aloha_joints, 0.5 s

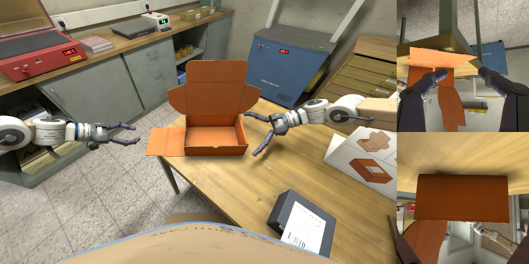R joints 92 50 -124 84 -10 46 -31, 441 -197 917, 3 85 -53, -100 4 0, 126, tips 0 -101 127, 0 101 130. L joints 71 73 -92 107 -22 13 -26, 438 263 914, 42 -69 -59, 85 52 0, 46, tips 0 31 146, 0 -31 147. Torso joints 497. Base. Head 0 52. Camera 96 0 1360, 62 0 -79, 0 -100 0
[1.235, 1.267, -1.609, 1.865, -0.391, 0.228, -0.451, 0.37, 0.000, 0.031, 0.146, 0.000, -0.031, 0.147, 1.605, 0.871, -2.167, 1.459, -0.169, 0.798, -0.543, 1.00, 0.000, -0.101, 0.127, 0.000, 0.101, 0.130, 0.497, 0.000, 0.000, 0.000, 0.001, 0.901]

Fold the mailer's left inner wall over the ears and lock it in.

[1.235, 1.268, -1.609, 1.866, -0.391, 0.227, -0.451, 0.37, 0.000, 0.031, 0.146, 0.000, -0.031, 0.147, 1.552, 0.762, -2.141, 1.394, -0.155, 0.795, -0.547, 1.00, 0.000, -0.091, 0.134, 0.000, 0.088, 0.138, 0.497, 0.000, 0.000, 0.000, 0.001, 0.901]
